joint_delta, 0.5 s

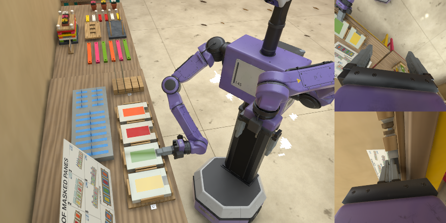R joints 56 25 67 88 -147 -142 92, 527 -192 2, 84 -54 0, 0 0 -100, 2. L joints 152 24 36 76 2 -112 62, 528 221 423, 0 0 -100, 0 100 0, 94. Torso joints 806. Base. Camera 1121 405 1054, -54 -50 -68, -70 72 2

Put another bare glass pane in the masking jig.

R501502500503500500500515 B500500500
